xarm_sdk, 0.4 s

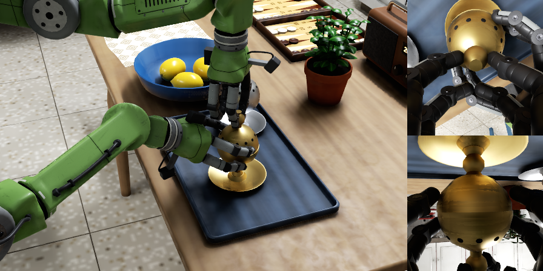R 495 59 91, 82 29 -50, -33 94 0, 71, tips 19 -43 146, 18 43 147, -18 44 146, -18 -44 146. L 491 73 157, 0 0 -100, -54 -84 0, 21, tips 19 19 147, 18 -18 147, -18 -9 143, -18 7 143. Camera 267 -811 754, 16 80 -58, 98 -20 -1
right.set_servo_cartesian([494.6, 59.1, 90.7, -179.7, 60.0, -160.5])
right.set_gripper_position(476)
right.move_thumb(18.7, -43.3, 146.3)
right.move_index(18.4, 43.3, 146.7)
right.move_middle(-18.4, 43.8, 146.5)
right.move_ring(-18.4, -43.7, 146.4)
left.set_servo_cartesian([491.0, 73.5, 157.3, -180.0, 0.1, -32.4])
left.set_gripper_position(141)
left.move_thumb(18.7, 18.5, 146.8)
left.move_index(18.4, -18.4, 146.5)
left.move_middle(-18.4, -8.6, 143.1)
left.move_ring(-18.4, 7.4, 142.7)

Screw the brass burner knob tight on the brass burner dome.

right.set_servo_cartesian([494.6, 59.1, 90.1, -179.7, 59.9, -160.5])
right.set_gripper_position(474)
right.move_thumb(18.8, -42.9, 146.5)
right.move_index(18.4, 43.4, 146.1)
right.move_middle(-18.4, 3.7, 136.5)
right.move_ring(-18.4, -3.7, 136.4)
left.set_servo_cartesian([493.8, 76.9, 157.5, -179.9, 0.1, -45.1])
left.set_gripper_position(40)
left.move_thumb(18.8, 11.5, 144.8)
left.move_index(18.4, -9.4, 143.5)
left.move_middle(-18.4, -8.2, 143.1)
left.move_ring(-18.4, 6.6, 142.7)
